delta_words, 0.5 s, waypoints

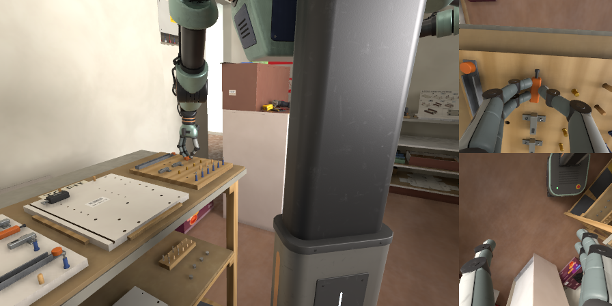R 495 113 946, 0 100 0, -99 0 -17, 126, tips 0 -75 146, 12 74 147, -12 74 147. L -187 339 1092, -4 100 2, 88 5 -47, 9, tips 0 13 144, 12 -13 146, -12 -14 146. Base. Camera 393, 0 29 96, 100 0 0

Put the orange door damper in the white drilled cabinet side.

R right 0 tipaway 0 L left 23 up 27 near 34 close 9t500466477i500531482m500528485 B500500500
